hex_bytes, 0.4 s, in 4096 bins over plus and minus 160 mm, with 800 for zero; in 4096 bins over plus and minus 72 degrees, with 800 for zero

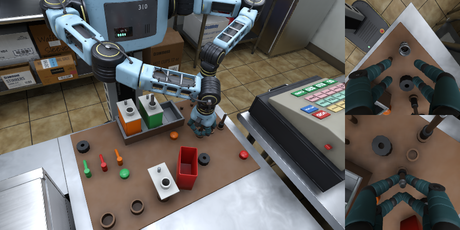R 166 634 493, 8 99 13, 84 0 -54, 5, tips 19 -11 129, 19 11 130, -19 5 128, -19 -5 128. L 182 630 656, 0 100 0, 95 0 -31, 40, tips 19 28 131, 19 -28 131, -19 -28 131, -19 28 131. Base. Camera 703, 7 75 66, 100 -9 0

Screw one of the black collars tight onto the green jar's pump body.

7DA79352C80A7FD7D7FFF800800800800800800800800800800800800800800800800800800A36800800800800800800800800800800800800800800800
